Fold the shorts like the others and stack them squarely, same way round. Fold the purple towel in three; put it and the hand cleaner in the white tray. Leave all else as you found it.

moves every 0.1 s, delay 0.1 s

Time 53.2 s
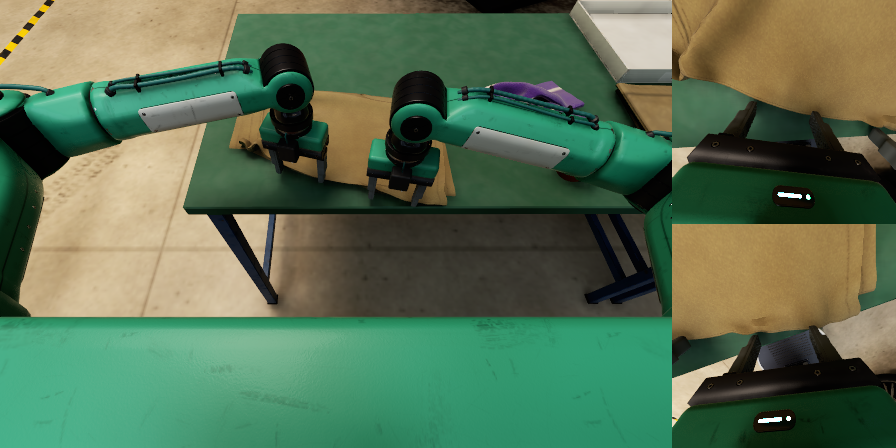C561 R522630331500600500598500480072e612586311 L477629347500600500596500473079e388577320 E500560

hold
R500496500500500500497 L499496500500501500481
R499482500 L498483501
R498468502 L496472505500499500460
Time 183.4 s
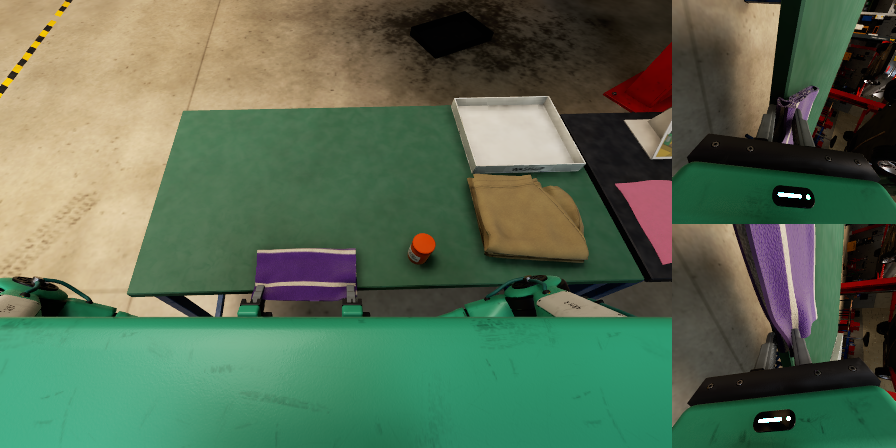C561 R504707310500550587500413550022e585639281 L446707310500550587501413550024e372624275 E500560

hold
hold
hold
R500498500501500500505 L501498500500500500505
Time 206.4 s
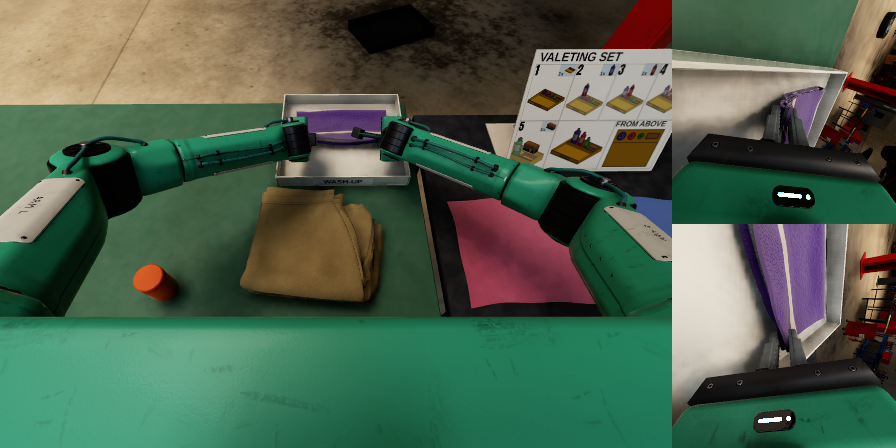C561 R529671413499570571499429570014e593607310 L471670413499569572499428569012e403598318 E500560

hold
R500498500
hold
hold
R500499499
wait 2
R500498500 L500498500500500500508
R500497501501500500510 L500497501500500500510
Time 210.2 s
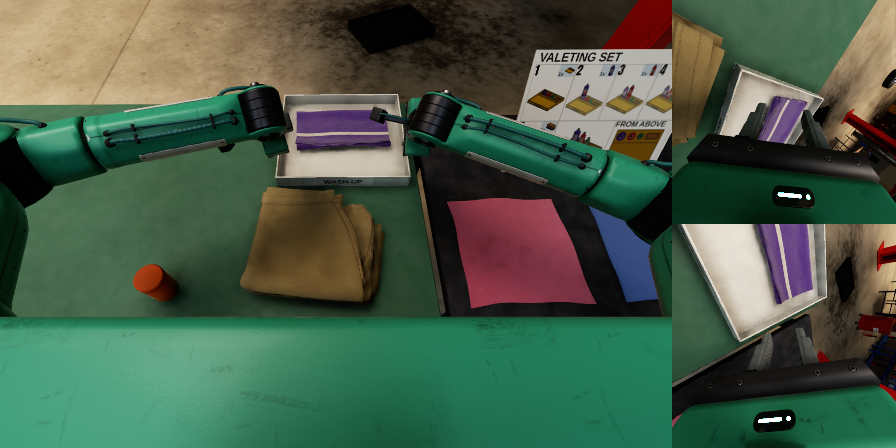C561 R538638381500578562503438578035e620594300 L456638380490584554467446577059e376584310 E500560

R515491470495502501500 L472494466493485495505e477496484
R515491470495502501500 L472494466492485495500
R515490470496502501500 L472493466492485494506
R515490470496502501500 L472494466492485494500
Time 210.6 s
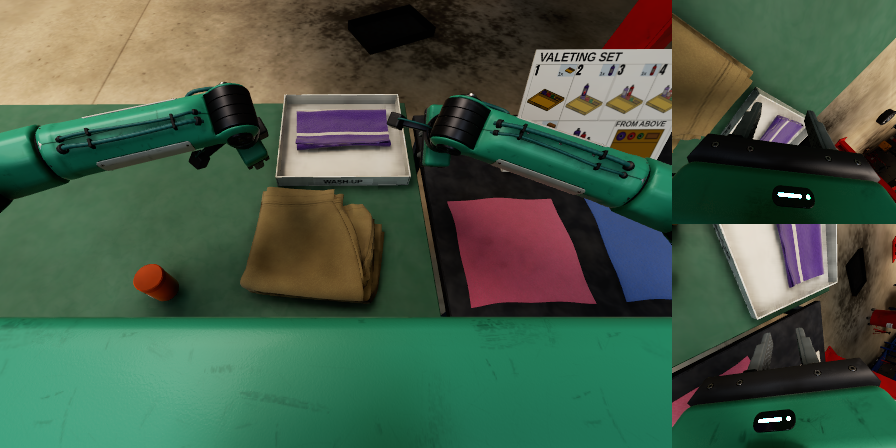C561 R545634368501582557506443582035e628591294 L444635365487590542446458573070e365582302 E500560

R515491470495502501500 L472495465492485494504
R513493474495502501500e514490488 L472498463493486495500
R511496477496502501500e511491490 L472501462493486495505
R510497478496502501500 L472503461493486495500
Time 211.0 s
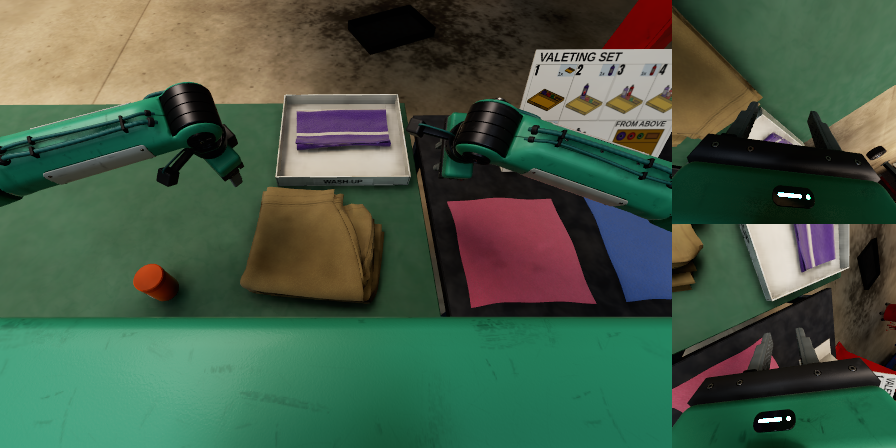C561 R551631357501586552510449585035e635587288 L432634351487595530428470563079e355581291 E500560

R510497478496502501500 L472503460493487494504
R509497479496502501500 L472503460493487494500e476487465
R509497478495502501500 L472503460493486495504
R510497478495502501500 L473503461493486495500
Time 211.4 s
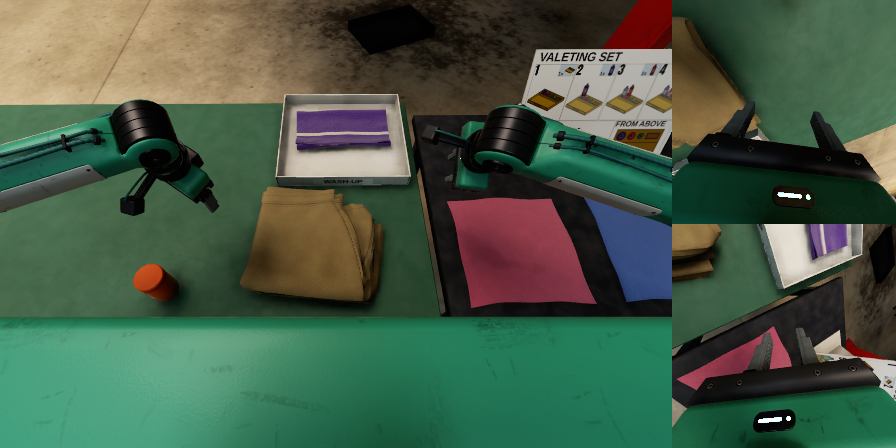C561 R555630348501589546513454588035e639584283 L420636334490598517415483549087e344576275 E500560

R510498478496502501500 L473503461493487495505
R510498478496502501500 L472502461493487495500
R509497480496502501500 L473504462493487495500
R507498485 L477511466495491496500
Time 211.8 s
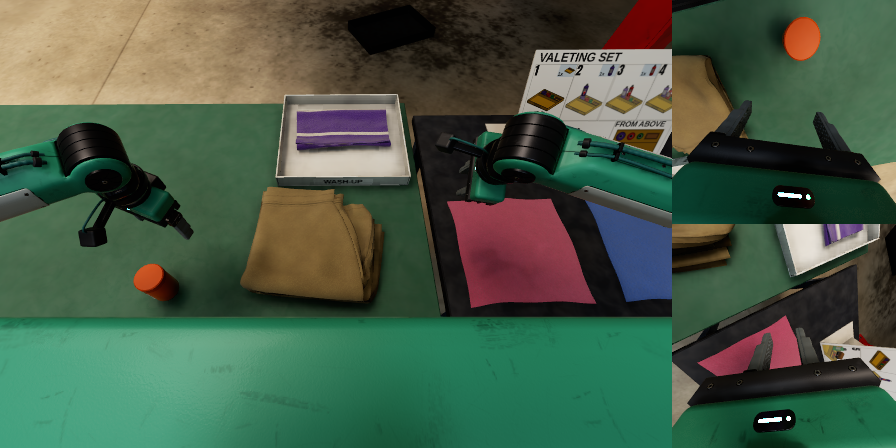C561 R559629339501591540516460590035e644582277 L408637317496600506406494532092e336568256 E500560

R505499491 L480518470497494498503
R503500494 L481522472498496498500
R502500494 L483521474498496498500
L490512483
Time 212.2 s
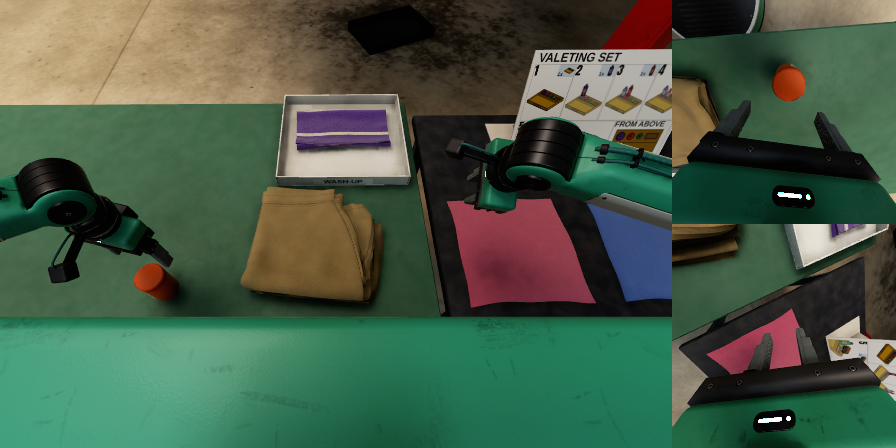C561 R561629335501592539517461591035e645581274 L399646305500600501403499524095e333562243 E500560

hold
hold
hold
R501499499 L500499500
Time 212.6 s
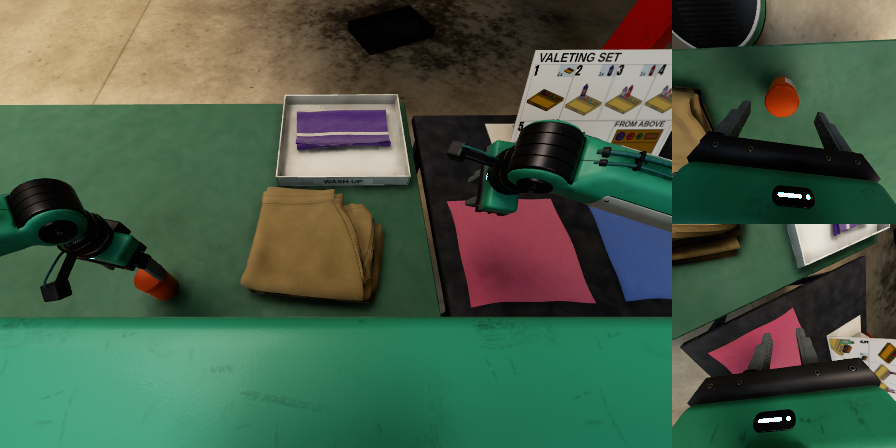C561 R561629335501592539517461591035e645581274 L398648302500600500403500522095e333561242 E500560

hold
L500500500
hold
hold
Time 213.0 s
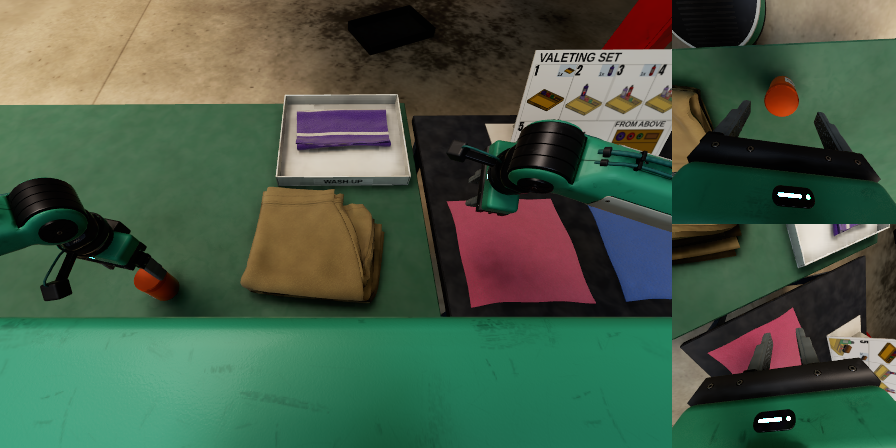C561 R561629335501592539517461591035e645580274 L398648303500600500403500522095e333562243 E500560

hold
hold
L500516497500500500497
L500532496
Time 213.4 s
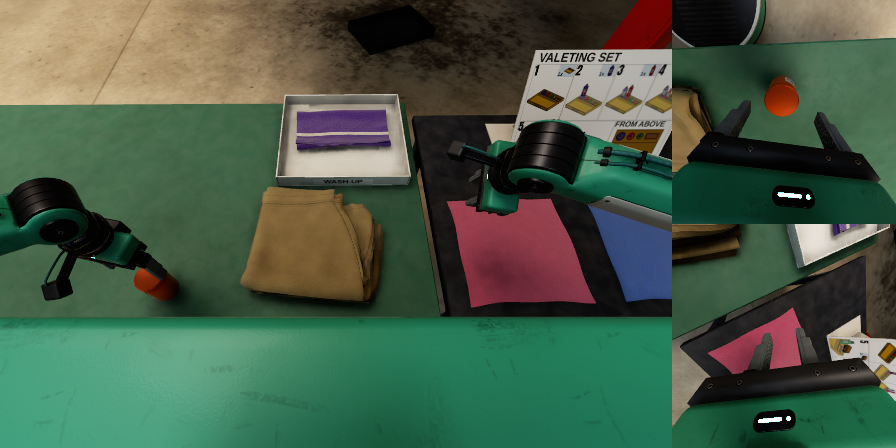C561 R561629335501592539517461591035e645580274 L398650302500600500403500522092e333563243 E500560

L500534497500500500496
L500528498500500500492
L500525498
L500524498500500500496
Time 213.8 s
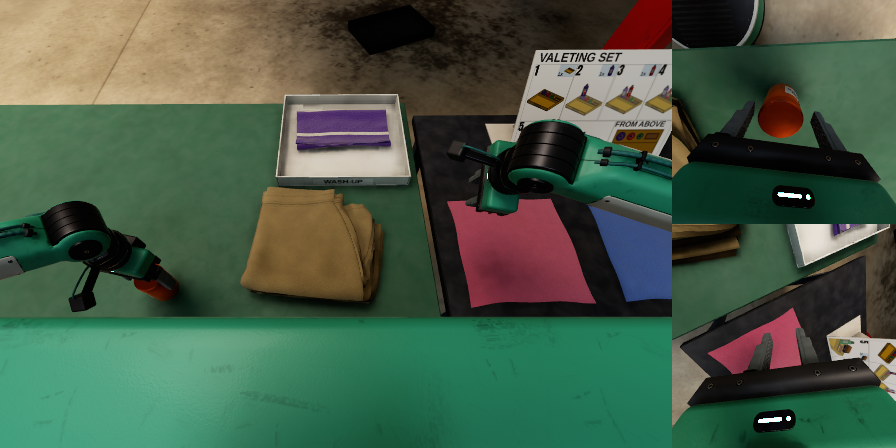C561 R561629335501592539517461591035e645580274 L398664301500600499403500522084e334568247 E500560

L500519499
L500514499
L501507500
hold
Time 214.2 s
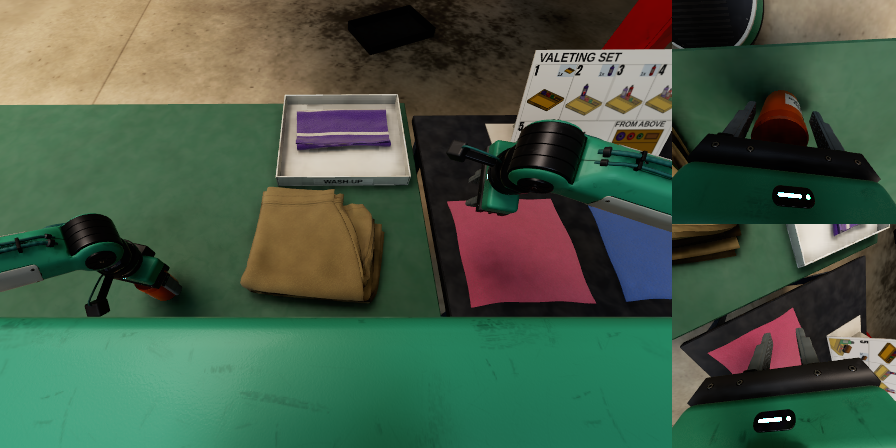C561 R561629335501592539517461591035e645580274 L398671302500600499403500522080e335571249 E500560

L500499499
L500499499501500500460
L500499499501500500460
L500499499500500501460
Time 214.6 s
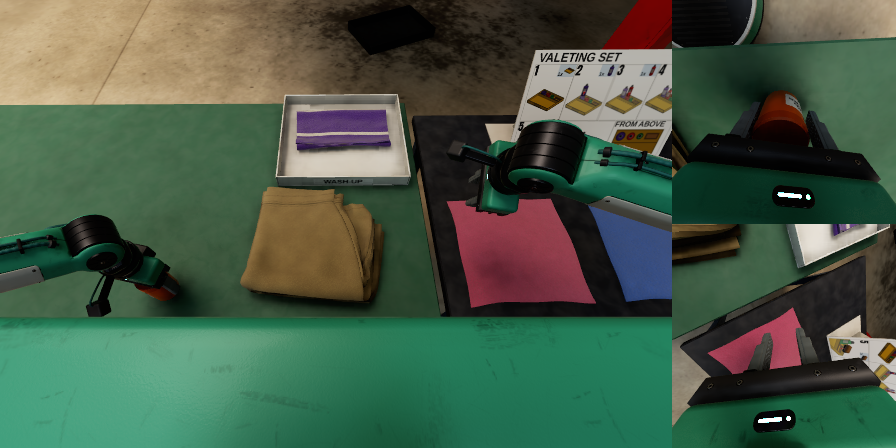C561 R561629335501592539517461591035e645580274 L398671302500600500403500522059e335571248 E500560

L500500499500500501490
L500500499500500500490
L500500499500500500490
hold
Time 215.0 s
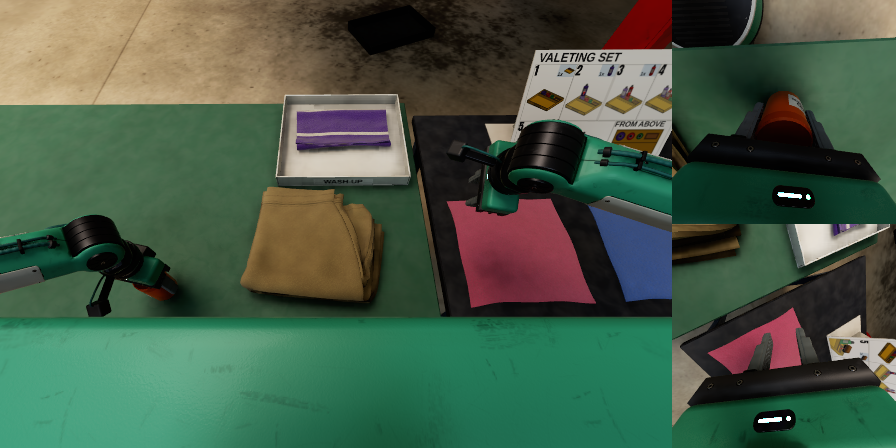C561 R561629335501592539517461591035e645580274 L398671302500600500403500522059e335571249 E500560

hold
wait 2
L502486501
L504473504
L509467510
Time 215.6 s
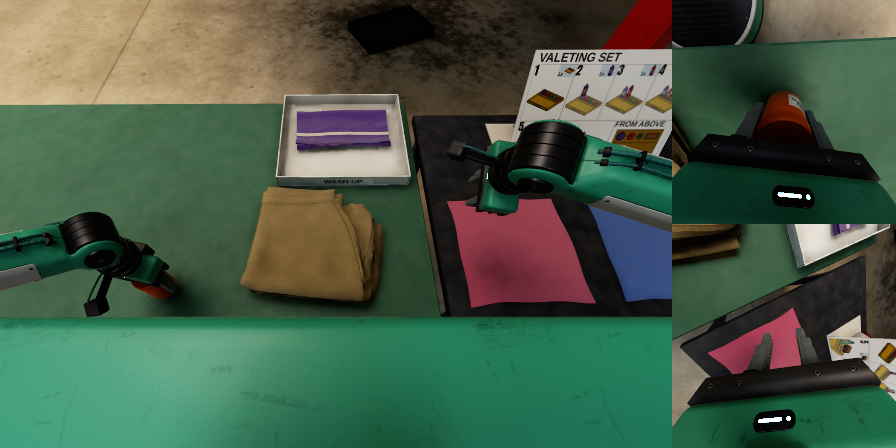C561 R561629335501592539517461591035e646580274 L399665302500600500403500522059e335570248 E500560

L515467515
L518467518e503503516
L518468519e505504520
L522476522e507508527
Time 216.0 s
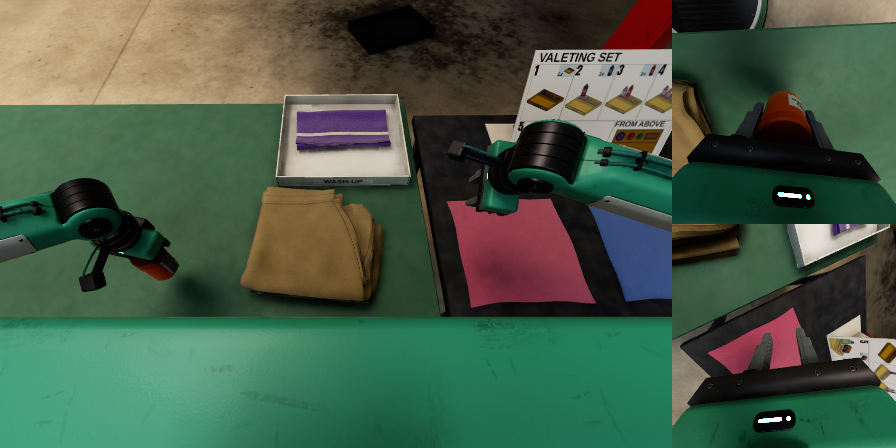C561 R561629335501592539517461591035e645580274 L405652310499600500403500522059e336570254 E500560

L526485525e511514534
L528488527e514518536
L528489527e516517536
L528489527
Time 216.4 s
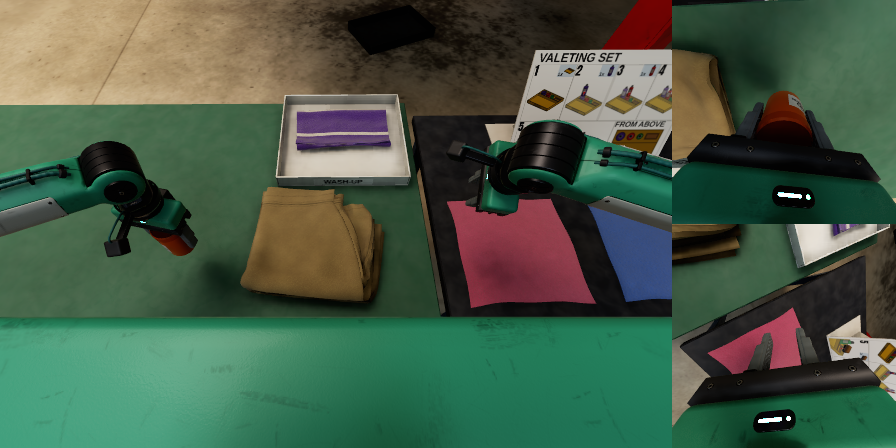C561 R561629335501592539517461591035e645580274 L417646321499600500403499522059e341577268 E500560

L528489527
L530492529
L532497530
L533499530
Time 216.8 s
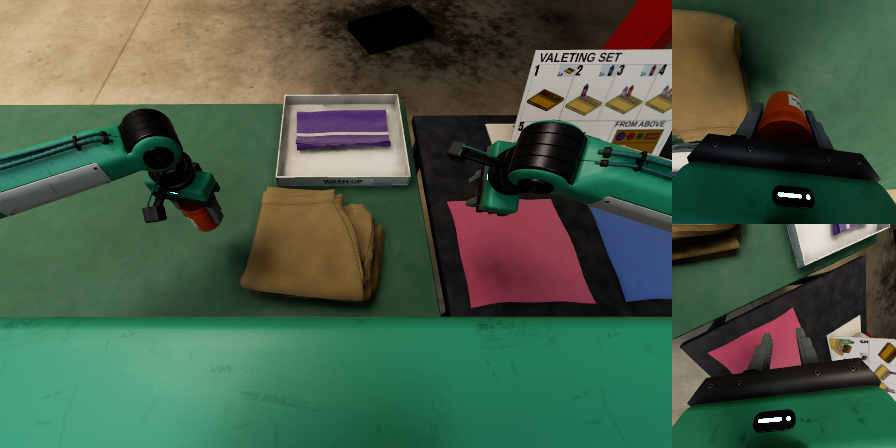C561 R561629335501592539517461591035e645580274 L429644334499600500403499523059e351583284 E500560

L533499530
L533498530501500499500
L533498530e532506533
L533499530e533504532
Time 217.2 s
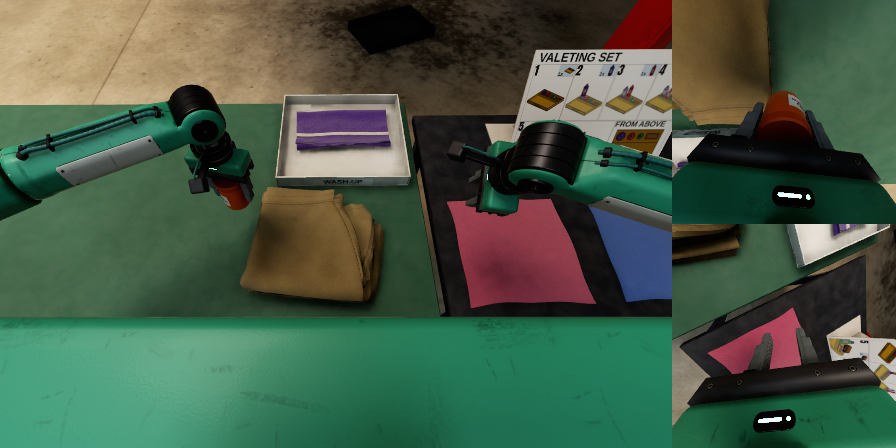C561 R561629334501592539517461591035e645580274 L444643348500600500403500522059e364587299 E500560

L533498530e535504530
L532498530e536503528
L532498530
L532499529
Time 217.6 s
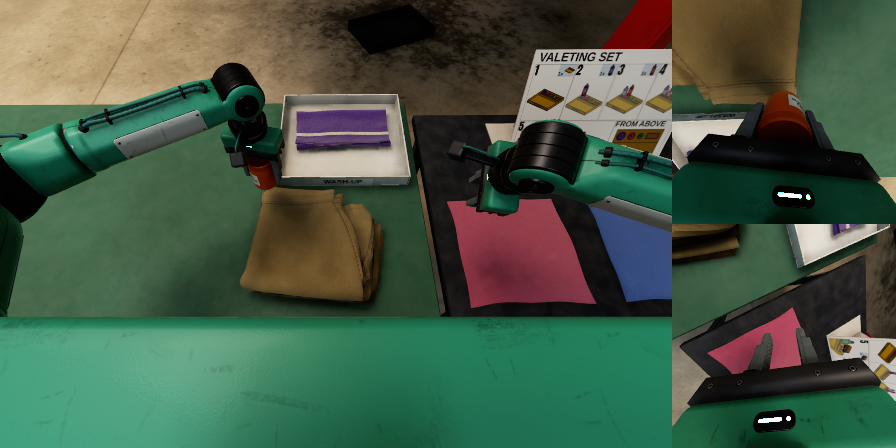C561 R561629334501592539517461591035e645580274 L458643361500600500403500523059e379588311 E500560

L533498530
L533498530
L532500530
L530505529
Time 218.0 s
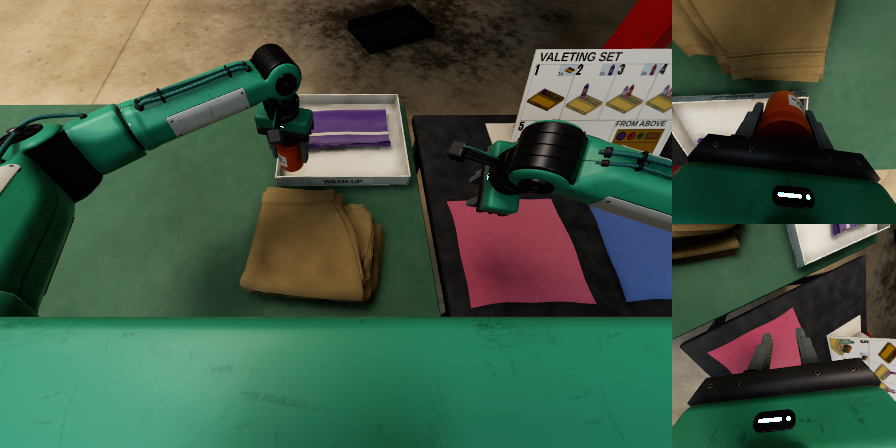C561 R561629334501592539517461591035e645580273 L472644374500600500403500523059e396589320 E500560

L529509527
L528512527
L527514526
L521522520e539502507
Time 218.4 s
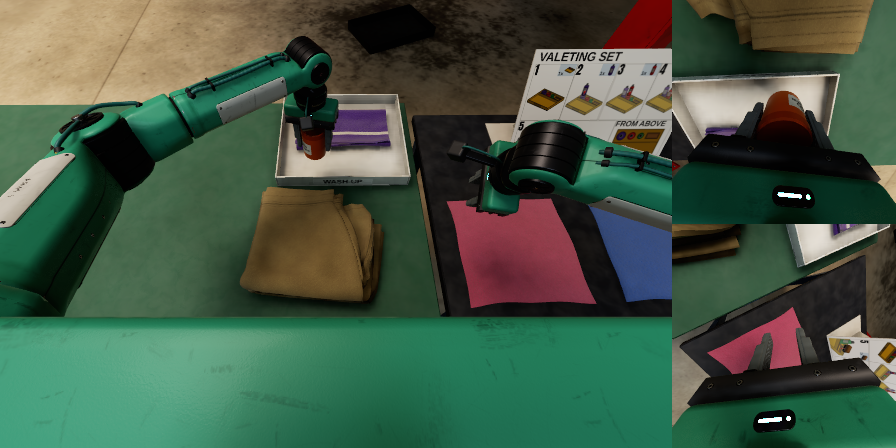C561 R561629334501592539517461591035e645580273 L485649387500600500403500522059e414589325 E500560

L513527512
L505519505
hold
hold
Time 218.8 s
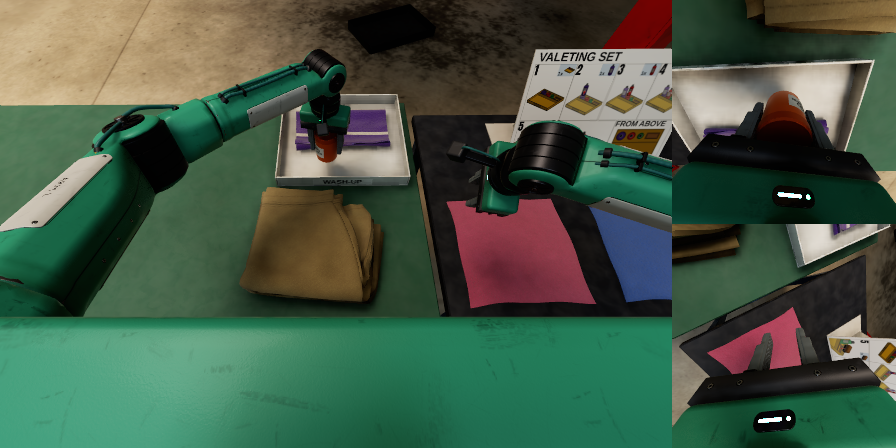C561 R561629334501592539517461591035e645580273 L489657390500600500403500523059e422591325 E500560

hold
hold
hold
L499507500
L499516500
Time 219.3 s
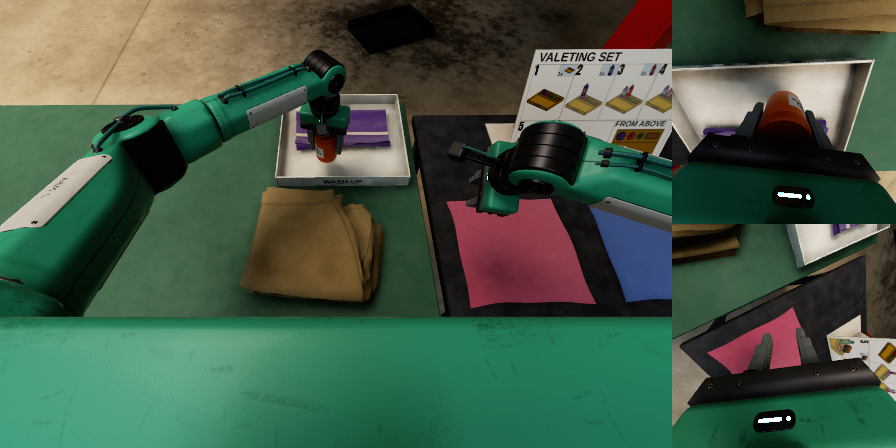C561 R561629334501592539517461591035e645580273 L489657390500600500403500523059e422592325 E500560

L499520499
L499518499
L499513499500500500500
L499507499
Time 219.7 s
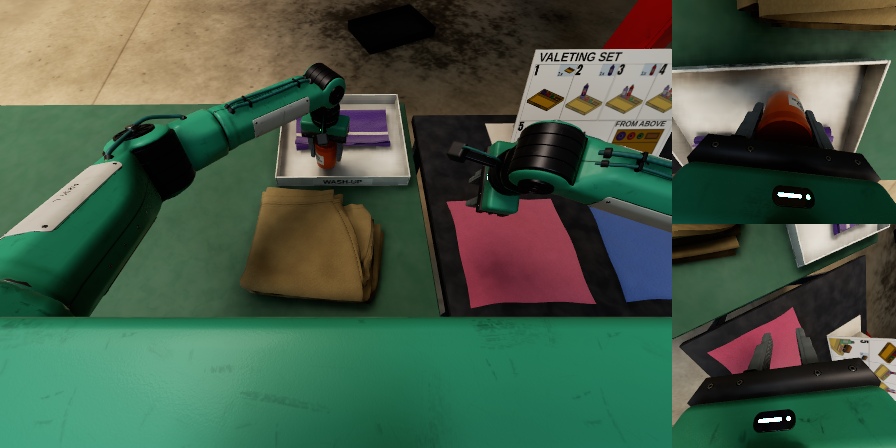C561 R561629334501592539517461591035e645580273 L489666390500600500403500522059e425595324 E500560

L499504499
L499504499
L499504499
L499504498
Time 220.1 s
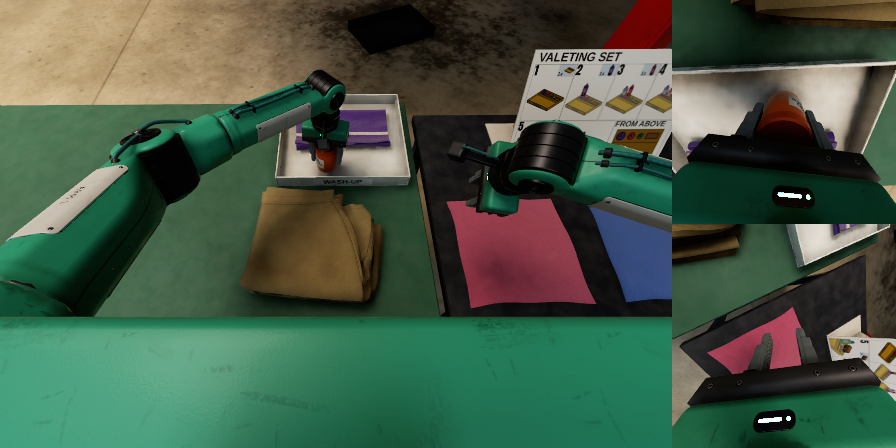C561 R561629334501592539517461591035e645580273 L489669391500600500403500523059e426596324 E500560

L499502498
hold
hold
hold
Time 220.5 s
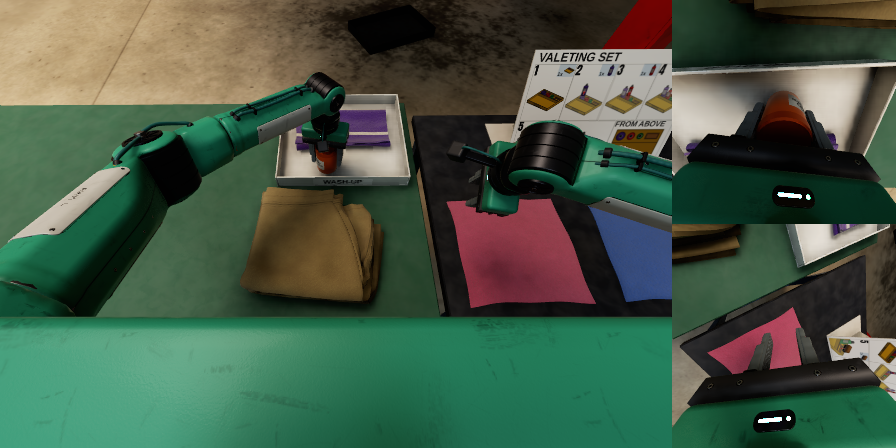C561 R561629334501592539517461591035e645580274 L489669391500600500403500523059e425597324 E500560

hold
L499500499500500500506
hold
L499500499500500500525
hold
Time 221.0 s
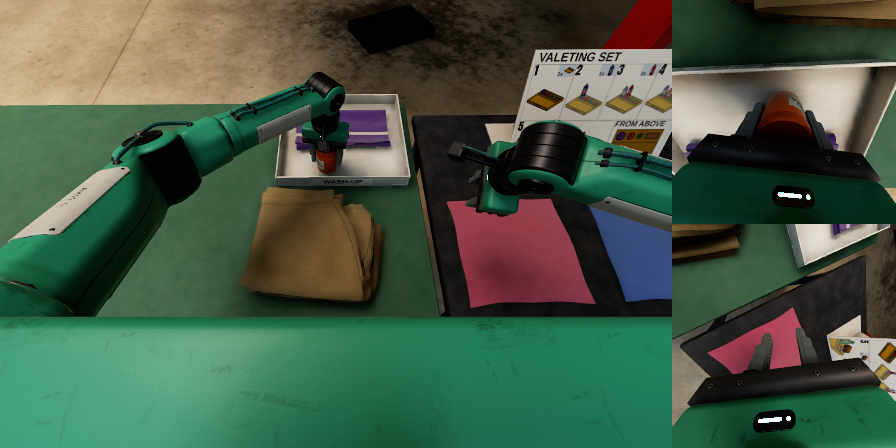C561 R561629334501592539517461591035e645580274 L489670391500600500403500523080e426597324 E500560

hold
L499498499
L498492499
L499480499
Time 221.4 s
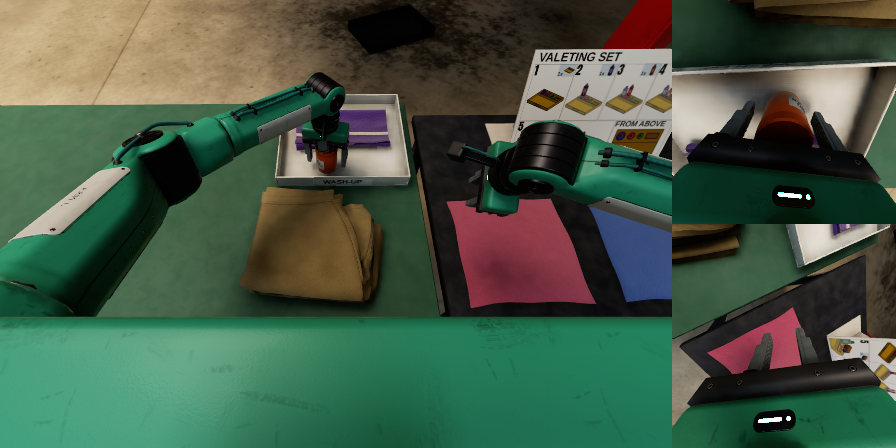C561 R561629334501592539517461591035e645580273 L489669391500600500403500523084e425596324 E500560

L499471499
L499469499e495485506
L499469499
L499470499
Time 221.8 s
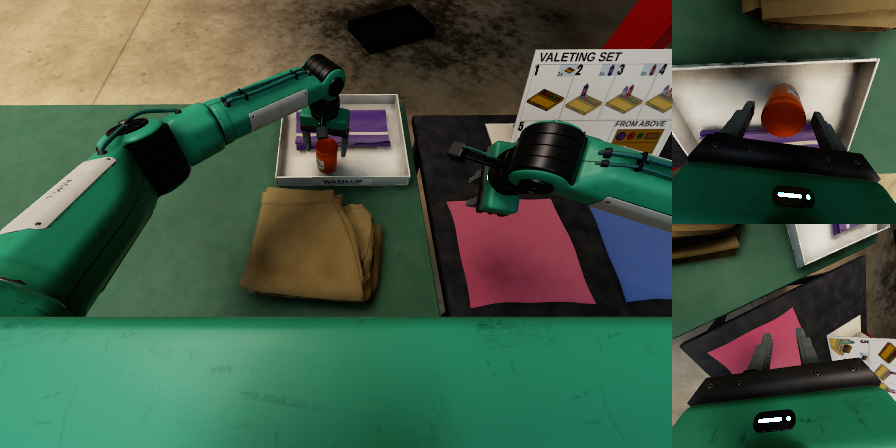C561 R561629334501592539517461591035e645580273 L489656391500600500403500523084e422591326 E500560

L494470495
L483470486
L474469480
L472470478
